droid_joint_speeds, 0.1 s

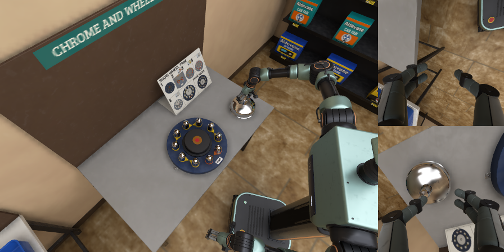R joints -23 80 88 78 -64 -45, 376 -606 173, 4 -5 -100, 72 70 0, 53, tips 0 -36 145, 12 35 147, -12 34 147. L joints -12 5 127 4 -94 -12, 414 250 161, 34 0 -94, -91 25 -33, 52, tips 0 35 146, 12 -34 146, -12 -34 146. Torso joints 847. Base. Camera 533 312 1292, 12 -49 -87, -97 -24 0

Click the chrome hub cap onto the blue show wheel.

[0.65, -0.55, -0.72, -0.33, -0.50, -0.50, 0.58, 0.000, 0.000, 0.000, 0.000, 0.000, 0.000, 0.000, 0.000, 0.000, 0.00, 0.02, -0.01, 0.02, 0.01, 0.01, 0.58, 0.000, 0.000, 0.000, 0.000, 0.000, 0.000, 0.000, 0.000, 0.000, 0.001, 0.000, 0.000, 0.00]
